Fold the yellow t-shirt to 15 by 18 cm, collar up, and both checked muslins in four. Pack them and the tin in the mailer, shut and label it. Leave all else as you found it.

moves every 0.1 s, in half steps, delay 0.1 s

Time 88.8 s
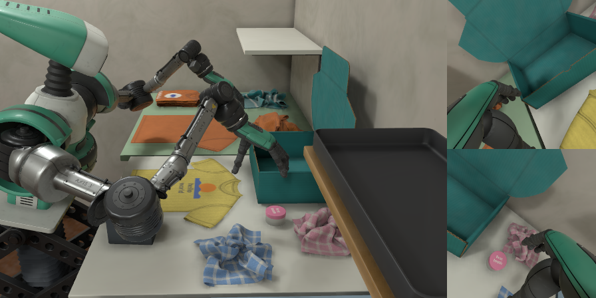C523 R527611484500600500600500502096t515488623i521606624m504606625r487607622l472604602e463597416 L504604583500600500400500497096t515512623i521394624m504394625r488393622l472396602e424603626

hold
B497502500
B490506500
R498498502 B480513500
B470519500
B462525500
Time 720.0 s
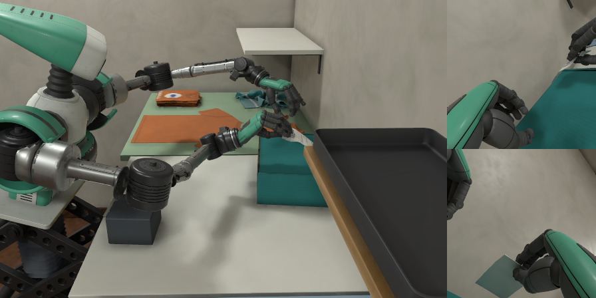C523 R550602528596526492526404498000t516541623i521552625m504551625r488544620l473549609e464604454 L556603570534590473426543552021t515474625i521437625m504439625r488440622l472409609e446586624

R510516563e497506571 L540514495498518491500t500496500i500505500
R507514558 L534514492498516491500t500496500
R506512552500500498500 L530512492497514493500t500495500
R505510540 L524506492499510496500t500495500
R503508529 L516506493499508496500t500499500i500501500
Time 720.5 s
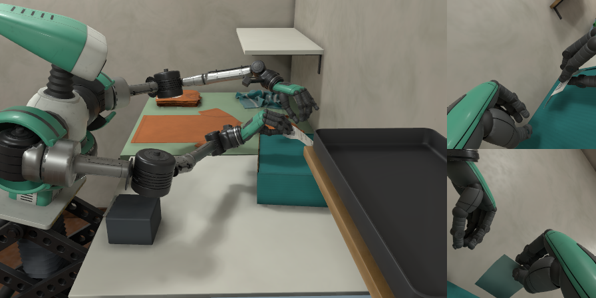C523 R552606544596526492526403498000t516541624i522551625m504551625r488544620l473549609e462606472 L566606569534587465438549561009t515467625i521443625m504443625r488443622l472409609e455590614

R501504515 Lt500495498i500503499m500502499
Lt500498500i501500500m499500500l499514503
Li500499500l500530501
L500500500m500499500
Ll501515499
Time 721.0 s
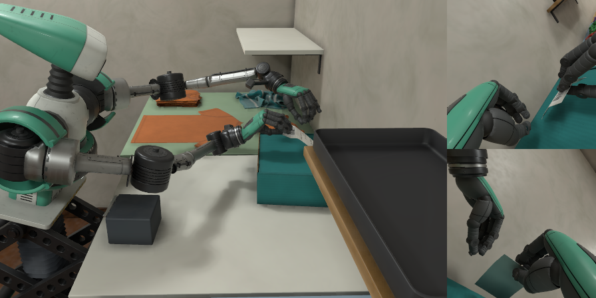C523 R553607548596526492526403498000t516541624i522551625m504551625r488544620l473549609e461606477 L568607568534586463441550563003t515462624i521444625m504444625r488443622l471423612e458591611

Ll501506498
R498504500
R498510500
R500518500
R500522500500500502500
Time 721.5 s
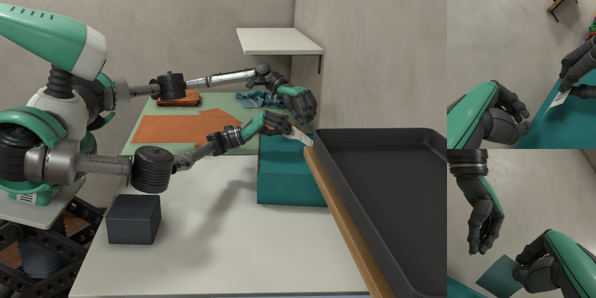C523 R553608548596526492526403498000t516541624i522551625m504551625r488544620l473549609e461607477 L568607568534587463441550563004t515463625i521443625m504444625r488443622l472441609e458591611

R498522500501500506500
R496516501500500510500 L499500496
R496510501501500515500 L500502490500502500500
R494508501502500519500i498488495 L501506484
R494506499502500519500 L502506478
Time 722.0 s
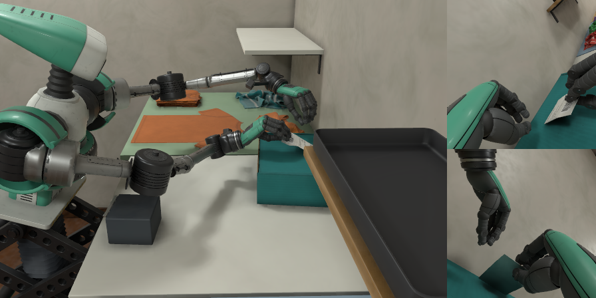C523 R552614548594532492532405497000t516541624i522551625m504551625r488544620l473549609e460609477 L568607567534587463441550563004t515463625i521443625m504443625r488443622l472441609e458591610

R494504499501500518500 L503508476
R496504501501500518500 L503508476500502500500
R496504501501500518500 L503508476
R498504500502500519500 L502508478
R500504500503500517500 L502510478500502500500
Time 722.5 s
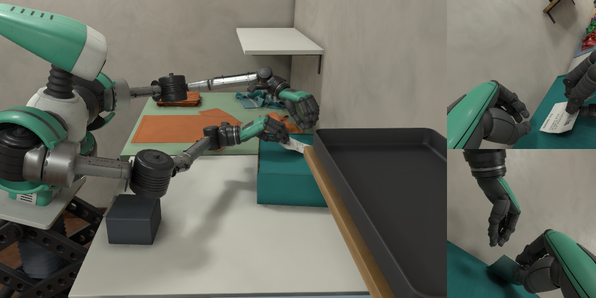C523 R551616548588548492548412496000t516541624i522551625m504551625r488544620l473549609e461608475 L569610561534587463442550564004t515463625i521443625m504443625r488443622l472441609e460592608

R500506500501500516500 L502510478
R500508500501500516500e504488499 L502510478500502500500
R500508500501500516500e505482497 L502512478500502500500e506498491
R502506500501500516500e504482499 L502514478
R502504500501500516500 L504510480500502500500
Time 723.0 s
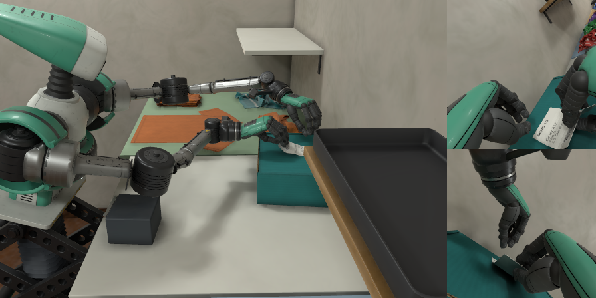C523 R551618548579561493560421495000t516541624i522551625m504551625r488544620l473549609e461606475 L570613555533587462443550565004t515463625i521443625m504443625r488443622l472441609e461593605

R500504500501500515500e502486498 L501512484
R500502500500500510500 L500508488500502500500
R500502498501500506500t501517493m501493496 L500506492
R500502500
L500500498
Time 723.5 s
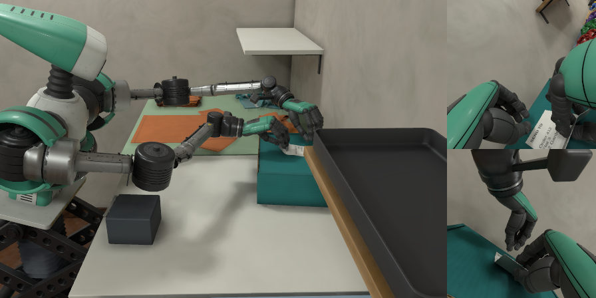C523 R551619548572569494569428494000t516541624i522551626m504551625r488544620l473549609e462603475 L570616552532587462444550566004t515463625i521443625m504443625r488443622l472441609e462594603

hold
hold
L500500500
hold
hold
L502500500
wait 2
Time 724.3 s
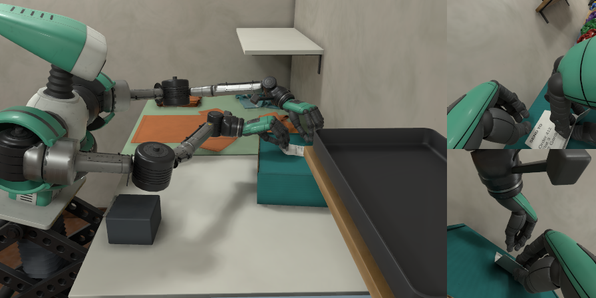C523 R551619548572569494569428494000t516541624i522551626m504551625r488545621l473549609e462603475 L571616551532587462444550566004t515463625i521443625m504443625r488443622l472441609e462594603

hold
L498502498
L499506496
L499510494
L500512492
L500514492
